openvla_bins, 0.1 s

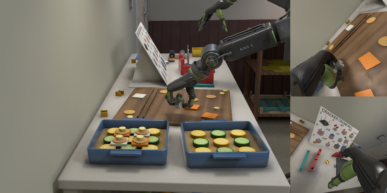R 308 -302 1706, 2 95 31, -88 -12 45, 96, tips 15 -12 123, 21 106 124, 4 106 125, -13 107 122, -28 104 102. L 117 41 1289, 0 94 33, 92 14 -38, 7, tips 18 -31 107, 18 -62 108, 6 -43 71, -10 -41 64, -21 -39 57. Base. Camera 1367, -2 -95 -31

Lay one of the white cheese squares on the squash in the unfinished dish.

128 128 128 128 128 128 255 128 128 128 128 128 128 128 128 128 128 128 128 128 128 128 130 126 117 126 125 128 14 128 128 128 128 128 128 128 128 128 128 128 129 128 128 128 128 128 128
